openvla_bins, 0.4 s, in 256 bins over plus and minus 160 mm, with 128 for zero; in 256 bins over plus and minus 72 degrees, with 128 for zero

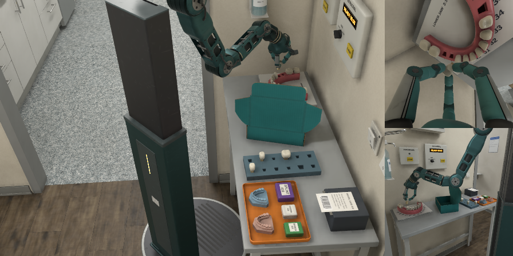R 398 -300 1896, 20 56 81, -96 27 6, 16, tips 0 -17 151, 14 8 152, -14 8 152. Base. Camera 1135, -7 -77 -63

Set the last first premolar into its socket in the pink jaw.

128 122 140 109 118 100 3 128 128 128 128 128 128 128 128 128 128 128 128
